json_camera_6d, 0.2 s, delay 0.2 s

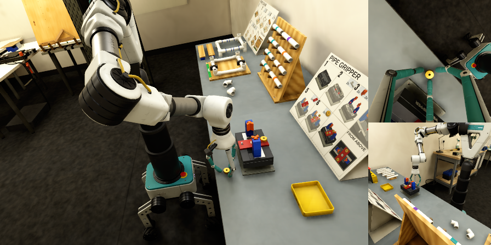R 164 183 927, 19 78 60, -31 -53 79, 36, tips 0 -25 200, 21 12 199, -20 13 199. Base. Camera 740, -19 -78 -59
{"arm": {"position": [0.164, 0.183, 0.927], "rotation": [-0.931, 0.338, -0.141, -0.312, -0.531, 0.788], "gripper": 0.036, "thumb": [0.000, -0.025, 0.200], "index": [0.021, 0.012, 0.199], "middle": [-0.020, 0.013, 0.199]}, "base": [0.000, 0.000, 0.000]}

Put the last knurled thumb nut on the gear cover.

{"arm": {"position": [0.163, 0.184, 0.927], "rotation": [-0.930, 0.339, -0.141, -0.312, -0.530, 0.788], "gripper": 0.026, "thumb": [0.000, -0.018, 0.199], "index": [0.017, 0.010, 0.199], "middle": [-0.017, 0.009, 0.199]}, "base": [0.000, 0.000, 0.000]}
